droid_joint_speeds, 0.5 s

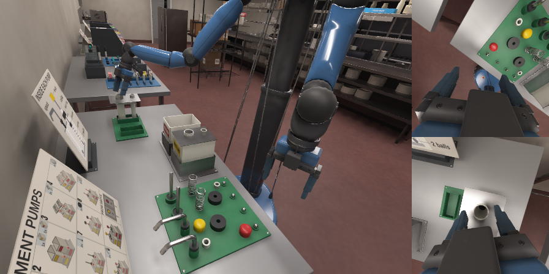R joints 57 29 69 18 -84 -52, 452 -666 182, 39 -3 -92, -9 -100 0, 62. L joints 7 29 78 0 -108 -7, 601 280 221, 0 0 -100, 0 -100 0, 94. Torso joints 845. Base. Camera 1070 318 589, -72 -46 -52, -59 81 9

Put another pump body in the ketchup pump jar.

[0.00, -0.01, -0.12, 0.01, 0.13, -0.03, 0.34, 0.00, 0.00, 0.00, 0.00, 0.00, 0.00, 0.00, 0.000, 0.000, 0.000, 0.000]
